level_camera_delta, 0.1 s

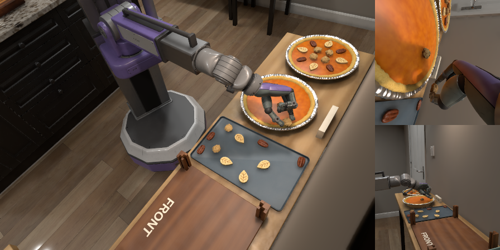R 190 628 444, 31 64 -70, 91 0 41, 7, tips 15 28 122, 15 65 122, 6 34 82, -8 30 73, -18 31 66. Base. Camera 1543, -14 80 58, 99 17 0

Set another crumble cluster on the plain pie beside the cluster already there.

R515500556500505500493t500504499i500497499m500500500r500500500l501500501 B500500500
